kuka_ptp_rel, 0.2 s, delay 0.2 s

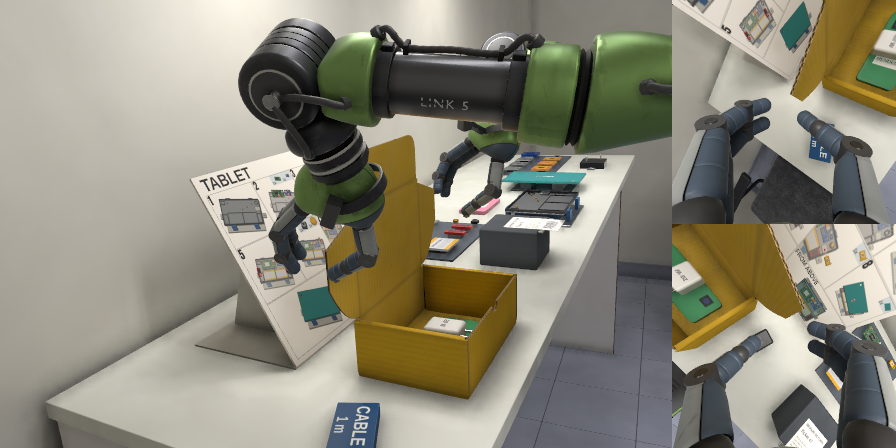R joints 3 11 89 31 -106 23, 593 -159 975, 52 22 -83, 78 -51 36, 52, tips 0 -35 145, 12 34 146, -12 34 147. L joints 12 18 80 27 -112 4, 623 230 988, 50 -30 -81, -85 -36 -39, 29, tips 0 24 146, 12 -22 147, -12 -23 146. Torso joints 786. Base. Camera 276 757 1200, 50 -83 -26, -86 -50 -8

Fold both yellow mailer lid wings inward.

R: PTP_REL {A1 -0.06, A2 0.03, A3 0.14, A4 0.04, A5 -0.10, A6 0.12}
R: GRIP(52.3)
L: PTP_REL {A1 0.00, A2 -0.10, A3 0.20, A4 0.01, A5 -0.06, A6 0.03}
L: GRIP(29.5)
